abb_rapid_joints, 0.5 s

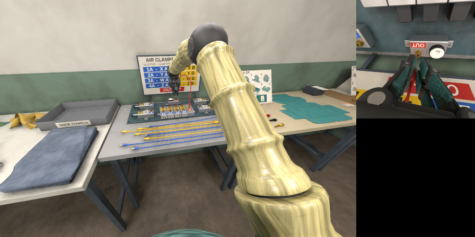R joints 129 2 -2 63 -16 -40 33, 1052 -314 122, 44 -21 -87, 44 90 1, 12. Torso joints 443. Base. Head -18 34. Camera 134 -29 509, 78 -26 -57, -32 -95 0
MoveAbsJ [128.6,1.9,-2.4,62.7,-15.7,-39.9,33.4], vmax, fine, tool0;
g_MoveTo 12.4;
Set_torso [442.8];
Set_base [0.0,0.0,0.0];
Set_head [-18.4,34.4];

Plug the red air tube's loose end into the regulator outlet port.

MoveAbsJ [127.2,1.1,-3.2,64.6,-15.6,-36.1,34.7], vmax, fine, tool0;
g_MoveTo 0.0;
